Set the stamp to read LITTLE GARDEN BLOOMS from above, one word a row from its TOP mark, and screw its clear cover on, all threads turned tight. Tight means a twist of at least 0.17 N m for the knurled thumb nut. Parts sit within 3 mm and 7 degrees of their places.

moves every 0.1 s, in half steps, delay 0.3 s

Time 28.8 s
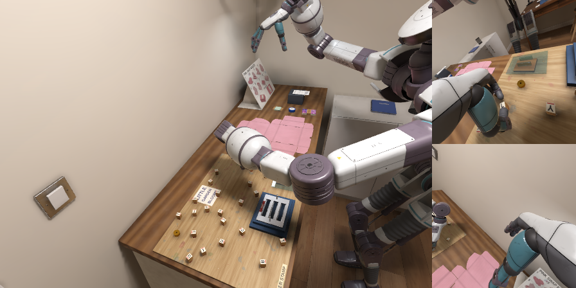C534 R559569555499600500402499518119t521486652i530630654m506630655e647587616 L528692476500600500407500464010t524463633i526421634m509446592e559624379

Lt500497501i500504501m500500501
Lt500495500
Li501505500
Lt500497500i501505500
Lt500498500i501505500
Lt500501499i500501499
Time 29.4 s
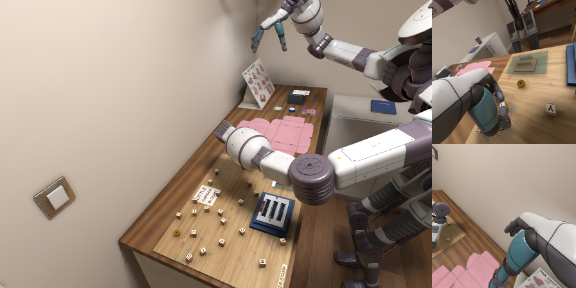C534 R559569555499600500402499518119t521486652i530630654m506630655e647587616 L528692476500600500407500464004t524460633i526425635m509446593e559624379

Lt500498498i500503498m500500498
Lt501495496i501505496m500501496
Lt501494497
L500498500t501492497i501507497m500500496
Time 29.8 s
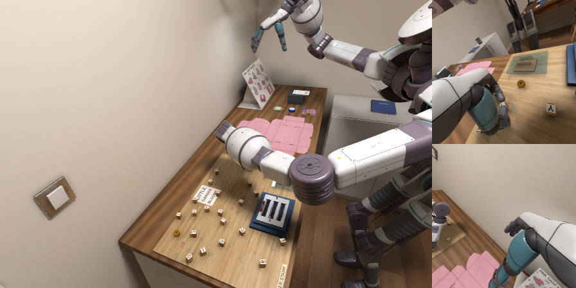C534 R559569555499600500402499518119t521486652i530630654m506630655e647587616 L528692476500600500407500464003t524460633i527427636m509446593e559624379

L500482500m500500496
L501464498500498500500m500500496
L500444489500490500500m500500496
L501434477500478500500e503470450
